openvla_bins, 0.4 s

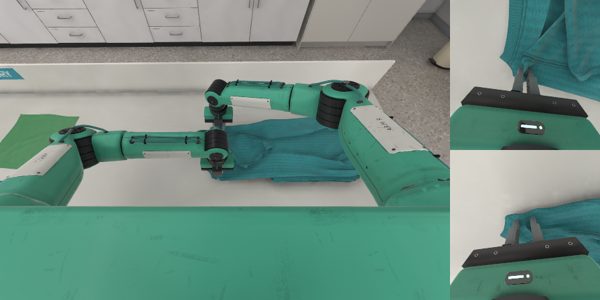R -25 -92 829, 0 50 87, 100 0 0, 24. L -26 88 726, 0 50 87, 100 0 1, 8. Base. Head 0 60. Camera 1491, 0 -50 -87

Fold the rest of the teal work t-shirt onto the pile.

129 128 129 128 128 128 72 128 128 128 128 128 128 16 128 128 128 128 128
